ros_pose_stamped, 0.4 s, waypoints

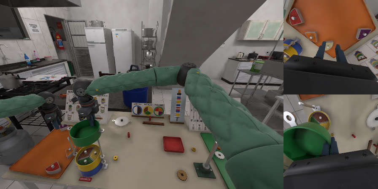R 658 147 294, 0 -1 -100, 95 -32 0, 5. L 819 418 181, 0 -1 -100, 98 20 -1, 32. Base. Camera 155 -14 706, 87 -20 -46, -22 -98 1
right_pose: {position: {x: 0.6584, y: 0.1471, z: 0.2935}, orientation: {x: 0.811, y: 0.585, z: -0.004, w: 0.002}}
right_gripper: {position: 0.0046}
left_pose: {position: {x: 0.8190, y: 0.4180, z: 0.1812}, orientation: {x: 0.634, y: 0.773, z: -0.005, w: 0.001}}
left_gripper: {position: 0.0320}
base: {forward: 0.0000, left: 0.0000, turn_left: 0.000}

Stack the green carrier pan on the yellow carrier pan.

right_pose: {position: {x: 0.6681, y: 0.1790, z: 0.2767}, orientation: {x: 0.811, y: 0.585, z: -0.001, w: 0.000}}
right_gripper: {position: 0.0000}
left_pose: {position: {x: 0.8193, y: 0.4186, z: 0.1816}, orientation: {x: 0.634, y: 0.774, z: -0.003, w: 0.000}}
base: {forward: 0.0000, left: 0.0001, turn_left: 0.000}
